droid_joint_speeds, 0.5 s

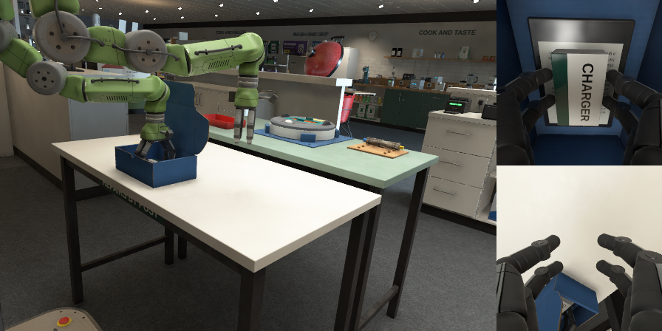R joints 12 5 68 29 134 127 -98, 563 -305 172, -1 0 -100, -76 -64 1, 43, tips 18 -30 147, 18 29 146, -18 30 146, -18 -29 146. L joints -31 -10 49 54 37 -112 69, 433 -19 31, 0 -1 -100, -100 -1 0, 62, tips 18 39 146, 18 -39 147, -18 -38 147, -18 38 146. Torso joints 794. Base. Camera -182 -1032 389, 70 66 -28, 70 -71 7

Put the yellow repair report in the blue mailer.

[0.00, -0.01, 0.00, 0.00, 0.00, 0.00, 0.00, 0.66, 0.000, 0.000, 0.000, 0.000, 0.000, 0.000, 0.000, 0.000, 0.000, 0.000, 0.000, 0.000, 0.00, -0.11, 0.24, 0.05, 0.14, -0.28, 0.16, 0.47, 0.000, 0.000, 0.000, 0.000, 0.000, 0.000, 0.000, 0.000, 0.000, 0.000, 0.000, 0.000, 0.000, 0.000, 0.000, 0.000]
